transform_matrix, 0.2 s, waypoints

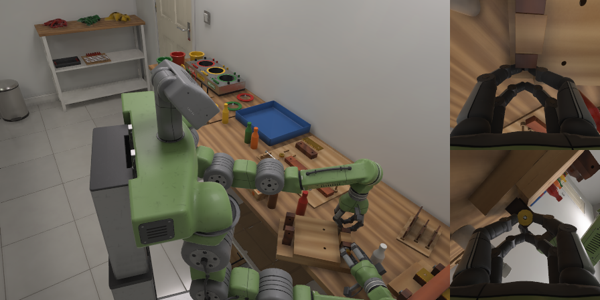R 587 -167 77, 25 94 -25, -65 35 67, 18, tips 18 -16 145, 18 18 146, -18 4 141, -18 -5 141. L 633 -57 69, -2 1 -100, -89 46 2, 6, tips 18 11 144, 18 -11 145, -18 -4 146, -18 5 145. Base. Camera -41 -665 961, 25 76 -59, 96 -29 4
right matrix: -0.715 -0.653 0.249 0.587 0.004 0.353 0.936 -0.167 -0.699 0.670 -0.250 0.077; gripper: 0.018; thumb: 0.018 -0.016 0.145; index: 0.018 0.018 0.146; middle: -0.018 0.004 0.141; ring: -0.018 -0.005 0.141
left matrix: -0.462 -0.887 -0.017 0.633 -0.887 0.462 0.008 -0.057 0.001 0.019 -1.000 0.069; gripper: 0.006; thumb: 0.018 0.011 0.144; index: 0.018 -0.011 0.145; middle: -0.018 -0.004 0.146; ring: -0.018 0.005 0.145
base: 0.000 0.000 0.000

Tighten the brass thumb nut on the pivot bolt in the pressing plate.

right matrix: -0.744 -0.624 0.240 0.587 0.023 0.334 0.942 -0.168 -0.668 0.706 -0.234 0.076; gripper: 0.003; thumb: 0.019 0.019 0.124; index: 0.017 -0.032 0.108; middle: -0.018 -0.032 0.113; ring: -0.018 0.030 0.114
left matrix: -0.460 -0.888 -0.013 0.634 -0.888 0.460 0.005 -0.057 0.002 0.014 -1.000 0.069; gripper: 0.000; thumb: 0.018 -0.027 0.117; index: 0.018 0.041 0.093; middle: -0.018 0.048 0.088; ring: -0.018 -0.047 0.090
